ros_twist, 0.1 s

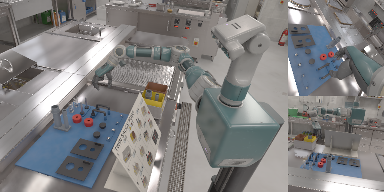R 485 -519 243, -2 4 -100, 96 27 -1, 47, tips 15 16 125, 24 77 125, 6 78 126, -10 40 66, -21 39 60. Base. Camera 412 504 892, -13 -81 -57, -99 10 8

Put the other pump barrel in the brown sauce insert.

twist: {linear: {x: 0.226, y: 0.061, z: -0.009}, angular: {x: -0.08, y: 0.00, z: -0.56}}
gripper: {position: 0.047}
thumb: {thumb_x: 0.000, thumb_y: 0.000, thumb_z: 0.000}
index: {index_x: 0.000, index_y: 0.000, index_z: 0.000}
middle: {middle_x: 0.000, middle_y: 0.000, middle_z: 0.000}
ring: {ring_x: 0.000, ring_y: 0.000, ring_z: 0.000}
little: {little_x: 0.000, little_y: 0.000, little_z: 0.000}
cmd_vel: {linear: {x: 0.000, y: 0.000}, angular: {z: 0.00}}
